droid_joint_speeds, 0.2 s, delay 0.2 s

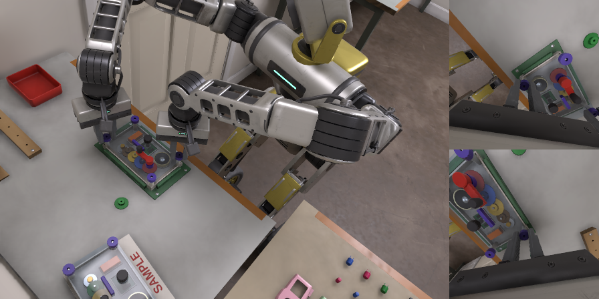R joints 110 37 -108 90 -74 85 -31, 488 -183 55, 0 0 -100, 98 -18 0, 18. L joints 122 3 -114 95 -57 68 128, 377 -45 56, 0 0 -100, 76 -64 0, 17. Torso joints 253. Base. Camera 719 316 737, -51 -36 -78, -74 65 18

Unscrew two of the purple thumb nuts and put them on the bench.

[0.00, 0.00, 0.00, 0.00, 0.00, 0.00, -0.05, 0.70, 0.00, 0.00, -0.01, 0.00, 0.00, 0.00, 0.05, 0.70, 0.000, 0.000, 0.000, 0.00]
